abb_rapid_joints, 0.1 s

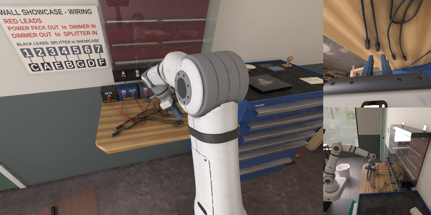R joints -13 19 98 -30 82 129, 523 -4 50, -15 -55 -82, 96 -27 0, 18. Torso joints 283. Base. Camera 10 140 480, 80 -9 -59, -11 -99 0
MoveAbsJ [-13.5,18.8,98.5,-30.3,82.5,128.6], vmax, fine, tool0;
g_MoveTo 17.7;
Set_torso [283.1];
Set_base [0.0,0.0,0.0];

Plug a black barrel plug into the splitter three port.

MoveAbsJ [-12.8,21.3,97.8,-29.0,82.5,132.3], vmax, fine, tool0;
g_MoveTo 16.7;
Set_base [-0.1,0.0,0.0];
